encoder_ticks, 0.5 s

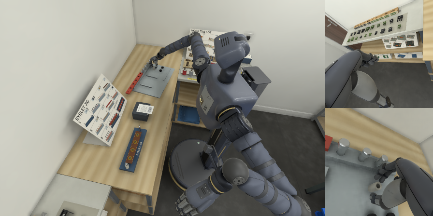R joints 62 103 -102 77 75 -21 46, 300 -775 43, 0 0 -100, 63 -78 0, 32, tips 15 24 124, 23 70 126, 6 70 125, -10 40 66, -21 39 60. L joints 127 111 -90 136 -98 94 -144, 327 442 316, 0 0 -100, -97 -26 0, 96, tips 15 12 123, 21 -106 124, 4 -106 125, -13 -107 122, -28 -104 102. Torso joints 697. Base. Camera 475 560 990, -13 -64 -76, -98 17 2
2748,3216,884,2921,2904,1814,2571,32,15,24,124,23,70,126,6,70,125,-10,40,66,-21,39,60,3494,3311,1020,3591,934,3123,411,96,15,12,123,21,-106,124,4,-106,125,-13,-107,122,-28,-104,102,697,0,0,2048

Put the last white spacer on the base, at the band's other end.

2748,3214,884,2921,2901,1814,2576,22,15,27,124,23,64,126,7,66,125,-10,40,66,-21,39,60,3494,3311,1020,3591,934,3123,411,96,15,12,123,21,-106,124,4,-106,125,-13,-107,122,-28,-104,102,697,0,0,2048
